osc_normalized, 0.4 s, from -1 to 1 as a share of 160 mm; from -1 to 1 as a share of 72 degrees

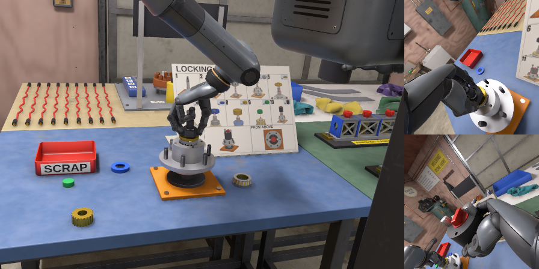R 348 -352 346, 41 88 -26, 91 -42 0, 77, tips 9 1 123, 28 92 125, 6 95 125, -17 96 121. L 478 21 159, 0 0 -100, -64 -76 0, 32, tips 12 -22 123, 26 -72 124, 6 -70 124, -14 -42 56. Base. Camera -294 539 505, 76 -55 -36, -56 -83 8

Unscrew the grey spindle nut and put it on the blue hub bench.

[0.000, 0.000, 0.000, 0.000, 0.000, 0.000, -0.28, 0.000, 0.000, 0.000, 0.000, 0.000, 0.000, 0.000, 0.000, 0.000, 0.000, 0.000, 0.000, -0.003, 0.002, -0.003, 0.003, 0.002, -0.113, 0.16, 0.000, 0.061, 0.004, 0.004, -0.048, 0.004, 0.000, -0.049, 0.005, 0.000, 0.003, 0.007, 0.000, 0.000, 0.000]
